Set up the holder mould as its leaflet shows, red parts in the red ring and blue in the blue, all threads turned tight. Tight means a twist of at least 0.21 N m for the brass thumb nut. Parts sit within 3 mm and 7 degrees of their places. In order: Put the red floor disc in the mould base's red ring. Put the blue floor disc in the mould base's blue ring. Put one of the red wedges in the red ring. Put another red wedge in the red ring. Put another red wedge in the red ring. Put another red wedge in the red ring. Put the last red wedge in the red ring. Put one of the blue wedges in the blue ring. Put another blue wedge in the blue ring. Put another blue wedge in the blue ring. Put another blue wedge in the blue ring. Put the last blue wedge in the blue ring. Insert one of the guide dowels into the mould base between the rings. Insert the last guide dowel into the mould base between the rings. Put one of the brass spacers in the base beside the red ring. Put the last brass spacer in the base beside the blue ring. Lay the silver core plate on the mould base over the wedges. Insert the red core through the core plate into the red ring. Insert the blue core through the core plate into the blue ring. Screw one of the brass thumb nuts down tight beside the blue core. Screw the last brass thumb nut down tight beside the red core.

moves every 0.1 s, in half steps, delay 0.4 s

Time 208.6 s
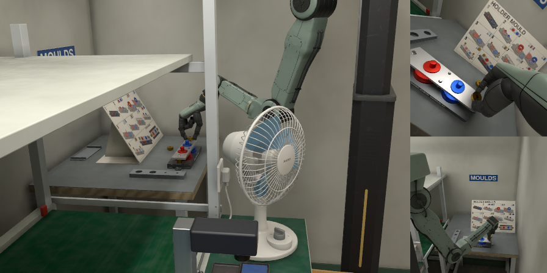C516 R479624692497600500402497521010t518536648i521575650m509554576r487551568e566586625

Rt501500500i500501500
Rt501498500i499502500
R507496496t502495500i499506500m500499504r500499503
R515494495t503494500i498506500m500499507r500499506
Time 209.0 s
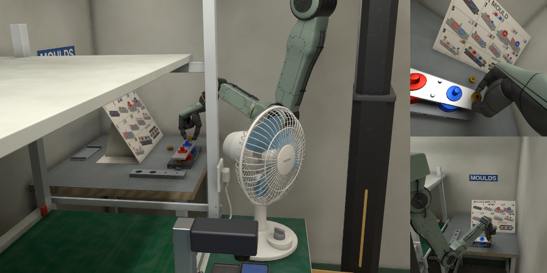C516 R479624692497600501411497546013t516534648i522577650m508554577r487551568e567587621

R523494507500492500500t502496500m500500507r500499506
R531498519500484500500t501499500i498501499m499500507r500499507
R538500515500480500500m499499506r500499506
R540502500500480500500i499495499r500499504
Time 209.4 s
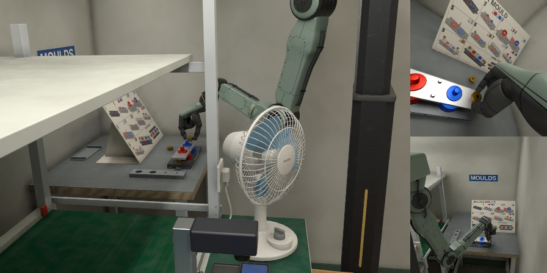C516 R480624692497600501411497546018t518530648i521582650m508553579r487551570e569587620

R532500483500480500500m500500502r500499502
R519500468500478500500i500492499
R500502462497476499500i500491499
R481502456497476499500i500493499
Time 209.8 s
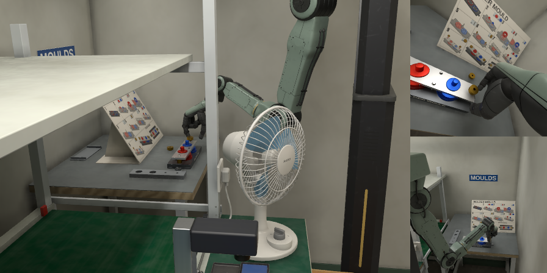C516 R487623694496600501406496535024t519528648i519590650m508552588r487549578e571588621

R465502471499476498500
R460502492497476499500i499503501
R464502518498478501500i498504501
R473500534501480502500i498506501
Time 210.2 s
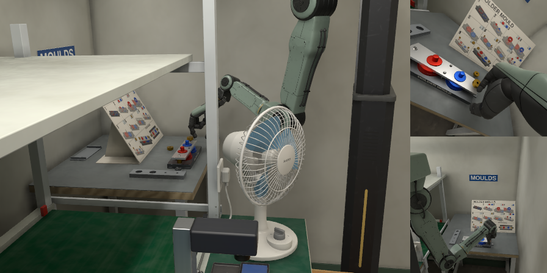C516 R490623689496600501402496521018t519528648i520579649m508552589r487548579e572588620

R487498544500480500500i498507501
R503500549500482500500i498504501
R520500542500482500500
R531500530500480500500i499498500
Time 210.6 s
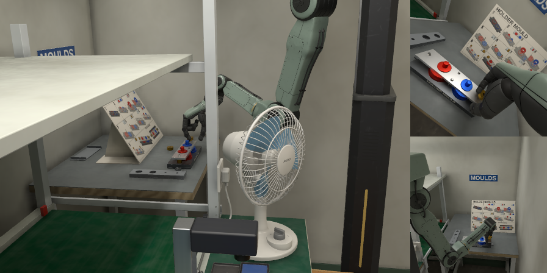C516 R482624688497600500400497503018t519528648i521579649m508553589r487548579e566585627

R535500510500480500500
R533500491500480500500i500495499
R524500475500480500500
R513502462497478499500i500493498
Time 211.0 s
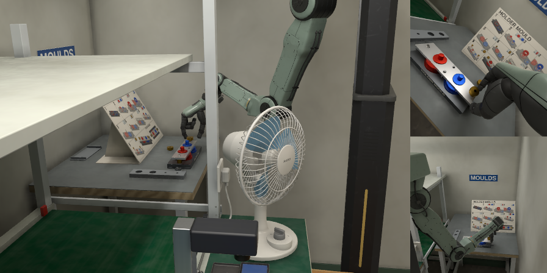C516 R483624696497600499401497490023t519529648i519588651m508553589r487548579e563582635

R495502453497476499500
R477500463500476500500i499503500
R463502483499478498500i498506501
R457502504499480498500i498508502
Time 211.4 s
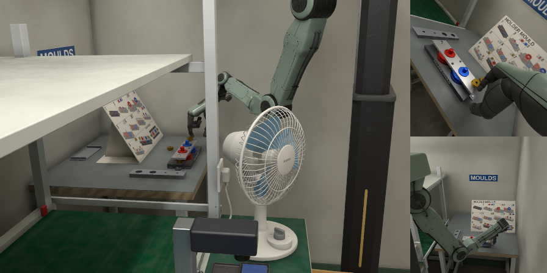C516 R490624697496600499403496475019t519528648i520580650m508553589r487548579e565582637

R461500521500480500500i498510502
R468500538501480502500i497510502
R483500545500480500500i498504500
R501498542500482500500i499500500
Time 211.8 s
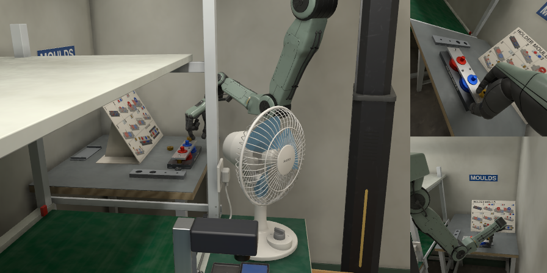C516 R485624690497600498409497458017t519528648i521577648m508553589r487548579e560579639

R519498532501482502500i500498499
R530498520503480501500i500496499
R533500504502480499500i500494499
R533502485499478498500i501490499
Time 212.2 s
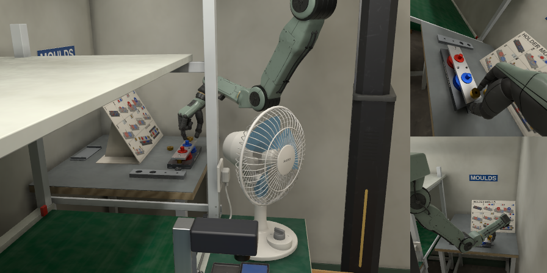C516 R480624697497600497417496444023t519529648i519589650m508553589r487548579e553571651

R526502464497476497500i501490499
R514502451497476499500i500497500
R489500459500478500500i499501501
R471504469499478498500i499505501
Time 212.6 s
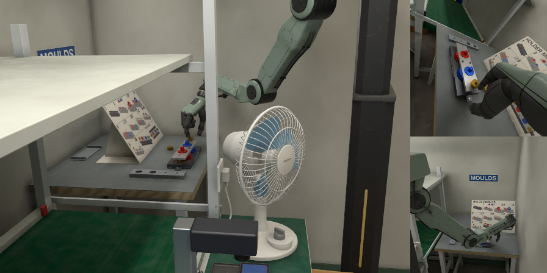C516 R485623703496600499425496434023t519528648i519588650m508552589r487548579e553569654

R458504488499478498500i498509502
R454504500502480499500i497512502
R456504500503490501500i495518504
R459506497i494522504
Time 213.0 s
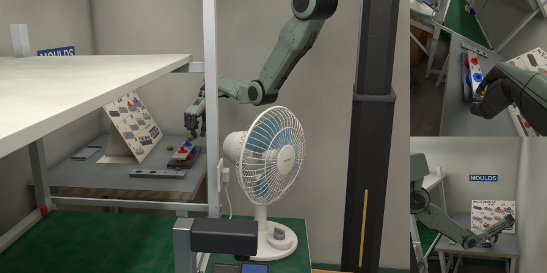C516 R487623694497600497437496422015t519528648i521573648m508552589r487548579e551569653

R475510500i495515501
R493504498i499501499
Ri500494499
Ri501492499
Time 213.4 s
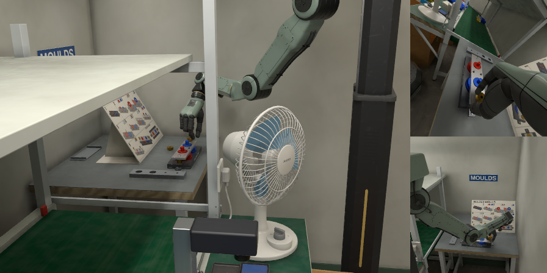C516 R481623692498600497447496415021t519529648i520584650m508553589r487548579e545564655

hold
hold
Ri500499500
hold
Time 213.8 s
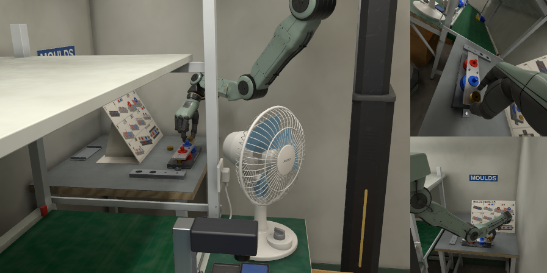C516 R479624692498600497447496415023t519528648i519587650m508553589r487548579e544565655

hold
R502498499
hold
hold
